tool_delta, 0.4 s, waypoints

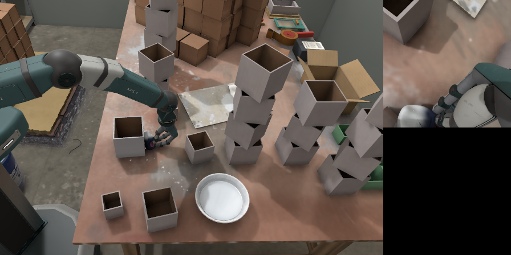R -67 907 727, -59 80 -13, 78 60 18, 0, tips 12 36 124, 23 45 124, 5 49 126. Base. Camera 1709, 6 74 67, 100 -8 0

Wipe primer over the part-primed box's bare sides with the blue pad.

R512501484500500500500t505517494i496492497m500493496 B500500500
